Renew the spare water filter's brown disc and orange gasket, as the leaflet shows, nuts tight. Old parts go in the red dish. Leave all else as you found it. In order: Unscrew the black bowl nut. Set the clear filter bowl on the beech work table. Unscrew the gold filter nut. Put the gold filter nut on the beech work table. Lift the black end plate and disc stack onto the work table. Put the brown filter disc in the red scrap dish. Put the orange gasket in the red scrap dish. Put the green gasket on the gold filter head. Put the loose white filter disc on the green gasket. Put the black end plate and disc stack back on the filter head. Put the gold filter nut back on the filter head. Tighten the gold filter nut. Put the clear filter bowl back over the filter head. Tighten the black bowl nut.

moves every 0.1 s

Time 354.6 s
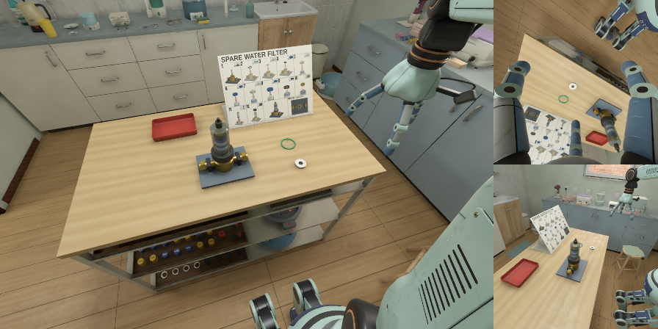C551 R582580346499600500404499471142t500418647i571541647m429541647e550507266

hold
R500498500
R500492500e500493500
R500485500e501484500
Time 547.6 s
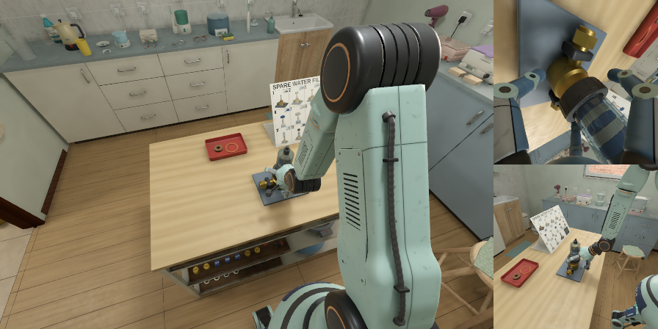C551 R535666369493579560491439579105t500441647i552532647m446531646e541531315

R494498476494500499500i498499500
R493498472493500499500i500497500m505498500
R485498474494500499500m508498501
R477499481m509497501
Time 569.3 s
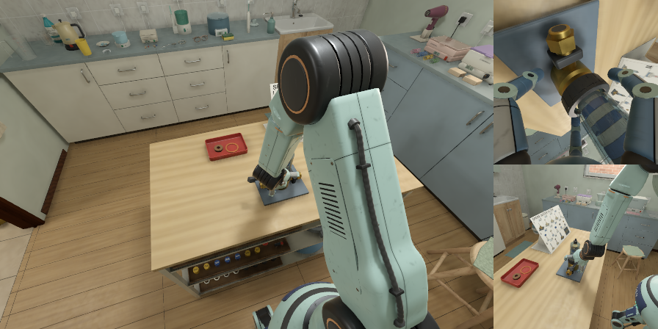C551 R535667369524581553533441574108t500438647i554531646m446531646e528532313

R509500496500466500500
R509501498500464500500
R509501500500463500500
R510500501500463500500
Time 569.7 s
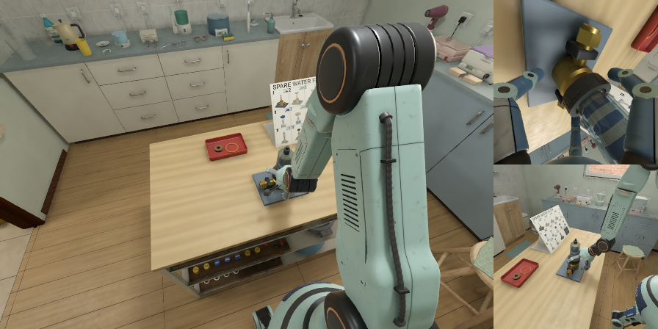C551 R538667369495581558492442581108t500438647i554531646m446531646e541531315

R510500502500462501500
R509500504500462501500
R509500505500462500500
R508500507500463500500
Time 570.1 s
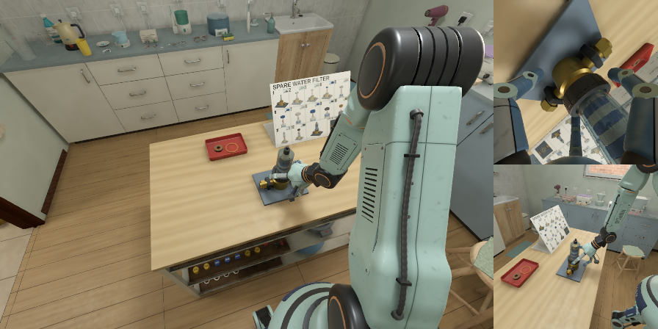C551 R540667370464581547451441564108t500438647i554531646m446531646e556533317

R508501508500463500500
R506501506499469500500
R504501504499477500500
R502500502500487500500
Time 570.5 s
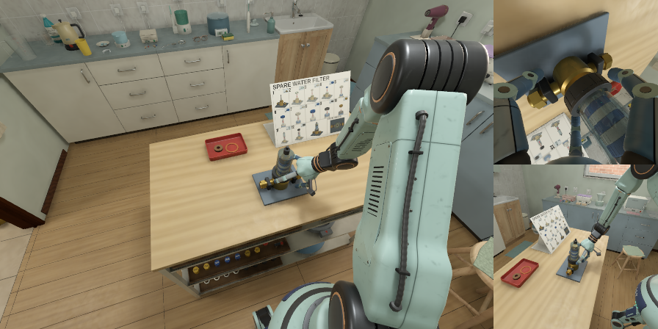C551 R542667372447581526428441536108t500438647i554531646m446531646e563538320

hold
hold
hold
hold
Rt500505500i494497500m506497500
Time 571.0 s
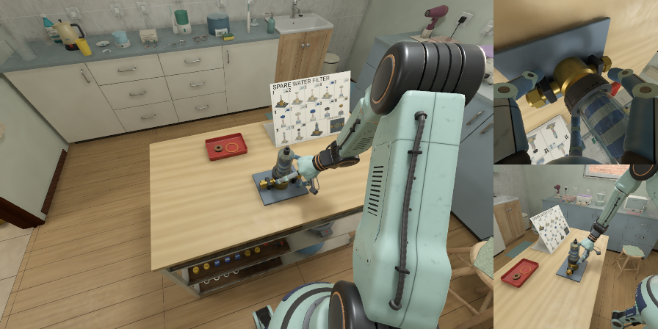C551 R543667372446581524426441533107t500439647i554531646m447531646e564538321

Rt500511500i489494500m511494500
Rt500511500i489494500m511494500
Rt500508500i489494500m511494500
Rt500504500i501500500m499500500
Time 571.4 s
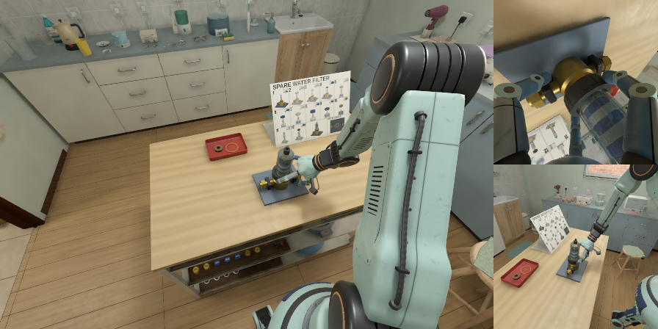C551 R543667372446581524426441533088t500450647i546526647m454526647e564538321

Rt500504500i501501500m499501500
hold
Rt500504500
Rt500505500
R499500499500505500500t500505500
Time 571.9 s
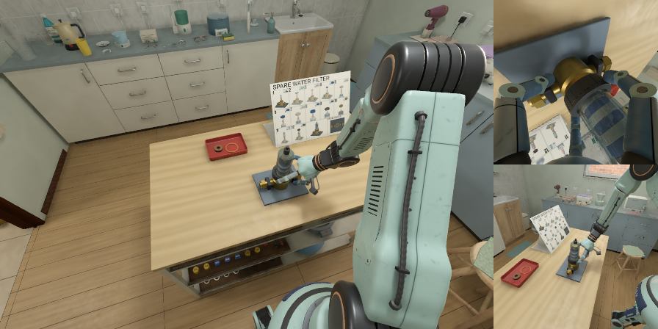C551 R543667372446581524427441534086t500456647i548527646m453527647e564538321

R498500498500511500500t500507498i488493499m512494499
R497499497500514500500t500523493i466480492m534481492
R498499497500513499500t500538483i447470475m552470475
R499500498500512499500t500539478i441469464m559468463
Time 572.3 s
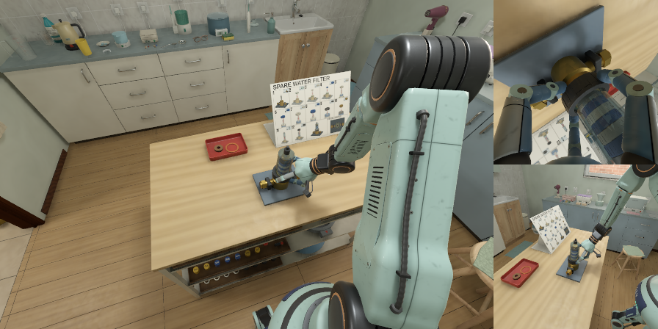C551 R542667371452581534434441547063t500477641i544517645m456521646e562535319

R500501497500512500500t500481506i493500501m509499500
R500500496500512500500t500476506i492503502m509500500
R500500496500512499500t500472506i490507502m510500500
R498500497500512499500t500489502i488506502m513498499
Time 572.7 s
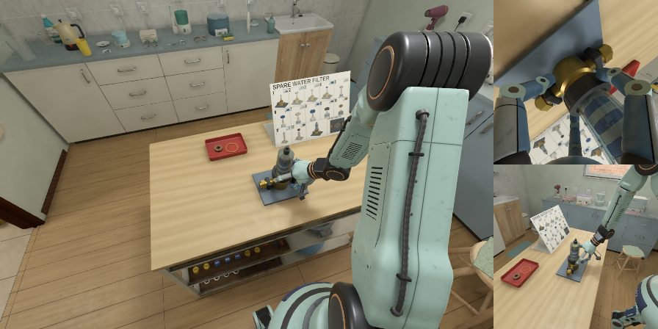C551 R541667370458581541443441558080t500453647i545516646m455523647e559534318

R497500498500512499500t500501500i487506501m516497499
R497500499500512500500t500506499i486506500m517496498
R497500500501512500500i484506499m519495497
R496500500501513500500t500502500i483507499m520494497
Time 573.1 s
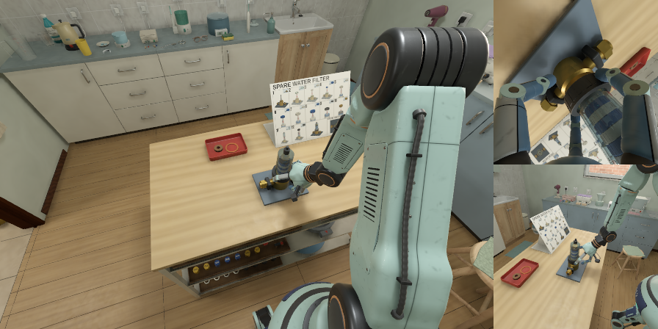C551 R541667369466581548454441567077t500458646i543515647m456525648e556532317

R496500501500513500500i482508499m521493496
R497500501500510500500i482509499m523492496
R497500502501507499500i481511499m524490495
R498500503501506499500i481512499m526489495
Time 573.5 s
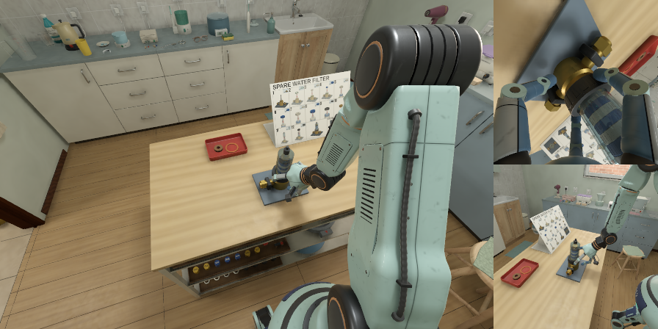C551 R540667369472581551462442572076t500458647i542513646m455526647e553532316

R498500503500506500500i480514499m527488494
R498500503501506500500i479515499m529487493
R498500503501506499500i478516499m530486492
R498500503501506499500i478518499m532484492
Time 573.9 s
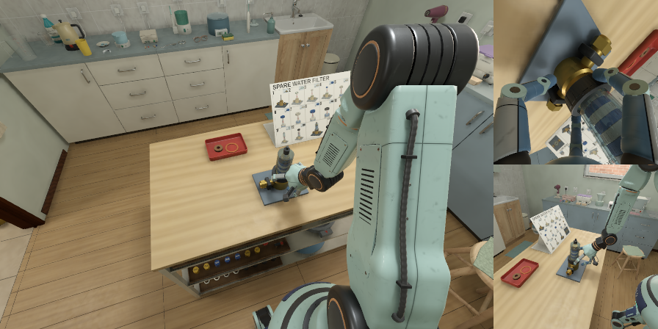C551 R540667368475581552465442574075t500458647i542512646m455527647e551531316

R500500501500500500500i477519499m533483491
R500500501i476520499m534482490
Ri476520498m536481489
Ri474519497m537480488
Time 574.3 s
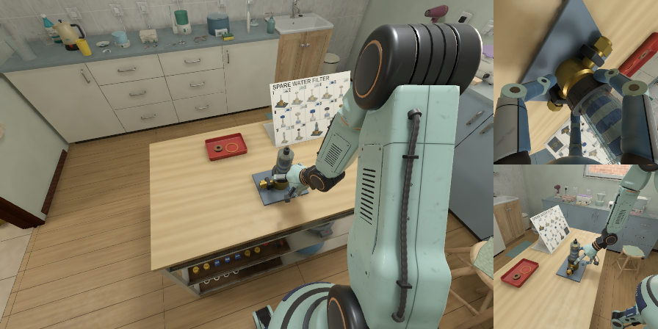C551 R540667367473582551464442573073t500458647i541516647m457520647e552531316

Ri474520496m538482487
Rt500491500i485513499m517495497
Rt500478500i525514499m476516499
Ri530518496m471520496
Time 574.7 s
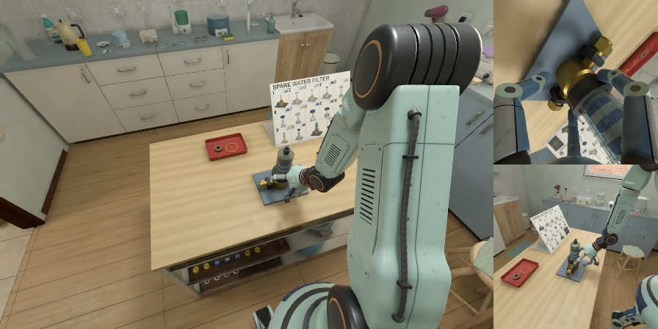C551 R540667368474581552464442573094t500444647i550525649m451523647e552531316

Ri531517494m472522495
Ri511507496m488510496
Ri493500501m506499502
Ri486497503m512494504
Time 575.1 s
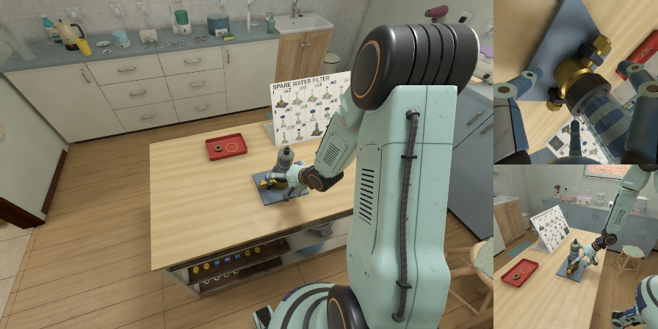C551 R540667368474581552465442573125t500436647i566534645m435536644e552531316

Ri487497502m512494503
hold
hold
hold
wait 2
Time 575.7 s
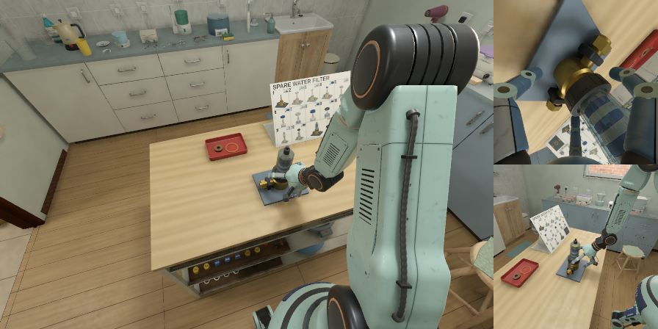C551 R540667368474581552465442573112t500436647i556532646m444532646e552531316

R497500500500509500500t500494500i504503501m496503501
R495500499501518500500t500483500i515509501m486509501
R493495499501522500500m486509500
R494488500500521499500t500489499m490506499
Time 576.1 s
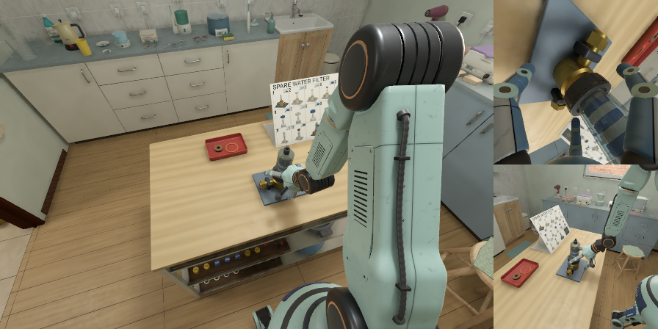C551 R539666368486581557482441579141t500422647i568539647m432539647e546530315

R496475500499514499500
R498464500498506499500t500498500
R500460502493502499500t500499500
R500461505487500497500
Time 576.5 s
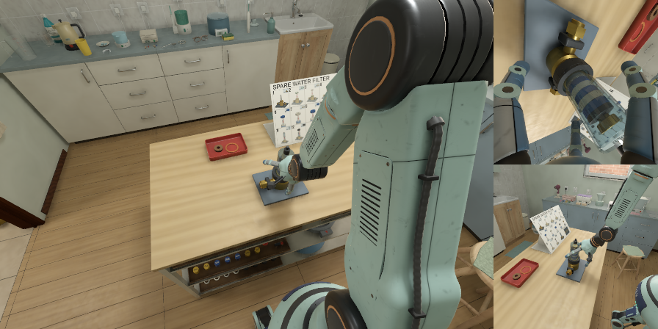C551 R538653368495584554491445583142t500418646i571541647m429541646e543520301

R500461508482500497500
R498460509479500497500
R498461511477500497500
R499461512476500497500
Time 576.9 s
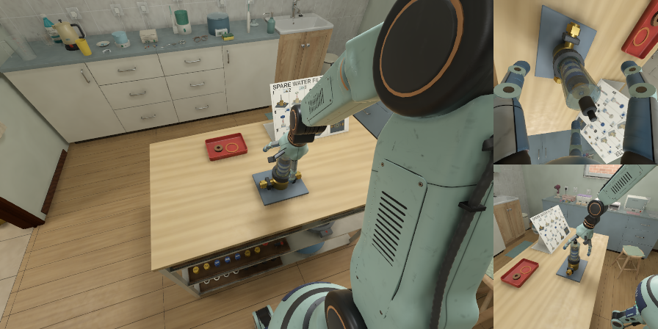C551 R537636371498596528489472595142t500418646i571541647m429541646e544515292

R499463511478500498500
R500462510481500498500
R501462506488500499500
R501462503494500500500
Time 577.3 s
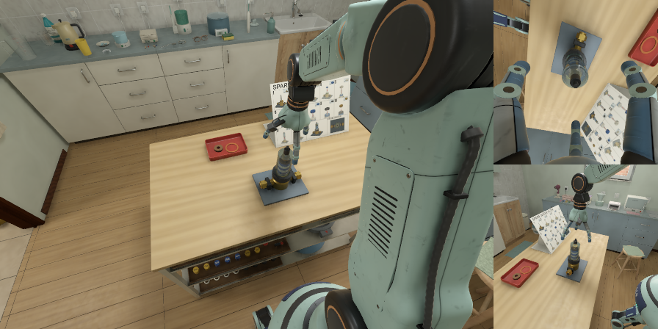C551 R536619374500600502489498599142t500418646i571541647m429541646e543516295

R501463501
R501464501
R501469501
R501478500
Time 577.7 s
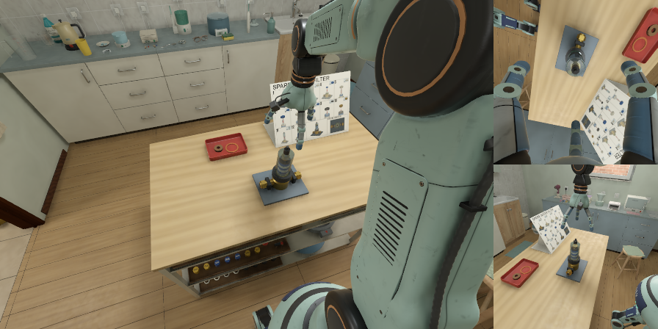C551 R537604374500600500489499599142t500418646i571541647m429541646e544514292

R500489500
hold
hold
hold
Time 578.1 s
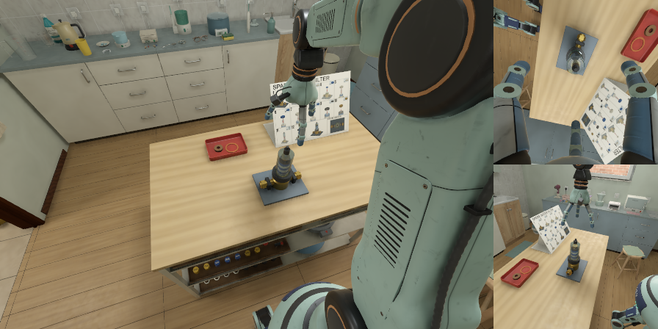C551 R536601374500600500489500599142t500418646i571541647m429541646e544514291

hold
hold
hold
hold
